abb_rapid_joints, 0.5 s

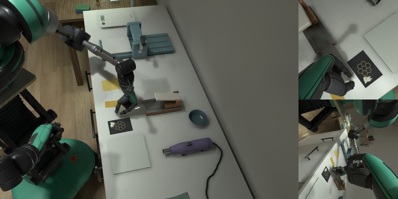R joints 44 46 -42 114 -68 71 79, 383 -26 1087, 33 58 -74, -75 63 17, 0, tips 33 78 94, 29 110 122, 5 40 64, -10 38 59, -22 38 54. L joints 2 39 -3 111 48 -95 61, 381 268 895, -33 -55 -77, -64 -46 61, 1, tips 15 -34 125, 16 -60 126, 6 -40 63, -10 -38 59, -21 -37 54. Torso joints 350. Camera 776 -222 1815, -28 54 -80, 85 53 6
T_ROB_R: MoveAbsJ [44.1,46.3,-42.0,113.7,-68.4,71.1,78.5], vmax, fine, tool0;
T_ROB_R: g_MoveTo 0.0;
T_ROB_R: Set_thumb [33.0,78.3,94.4];
T_ROB_R: Set_index [28.9,110.0,121.7];
T_ROB_R: Set_middle [5.2,40.4,64.2];
T_ROB_R: Set_ring [-9.7,37.6,58.6];
T_ROB_R: Set_little [-22.1,37.8,54.5];
T_ROB_L: MoveAbsJ [2.1,39.0,-2.6,110.7,47.7,-95.0,61.5], vmax, fine, tool0;
T_ROB_L: g_MoveTo 0.9;
T_ROB_L: Set_thumb [15.0,-34.2,124.5];
T_ROB_L: Set_index [15.8,-59.8,125.8];
T_ROB_L: Set_middle [5.5,-40.3,63.5];
T_ROB_L: Set_ring [-9.6,-37.8,59.0];
T_ROB_L: Set_little [-21.1,-37.5,54.4];
Set_torso [349.6];

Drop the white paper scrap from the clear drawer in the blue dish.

T_ROB_R: Set_thumb [33.1,78.4,94.4];
T_ROB_R: Set_index [29.1,109.2,121.7];
T_ROB_R: Set_middle [5.2,40.1,64.5];
T_ROB_R: Set_ring [-9.7,37.6,58.4];
T_ROB_R: Set_little [-21.9,37.8,54.5];
T_ROB_L: MoveAbsJ [-3.0,39.6,-6.7,120.4,30.6,-91.3,72.2], vmax, fine, tool0;
T_ROB_L: g_MoveTo 1.1;
T_ROB_L: Set_thumb [14.9,-34.3,124.5];
T_ROB_L: Set_index [15.4,-59.8,126.0];
T_ROB_L: Set_ring [-9.8,-38.0,58.6];
T_ROB_L: Set_little [-20.7,-37.5,54.5];
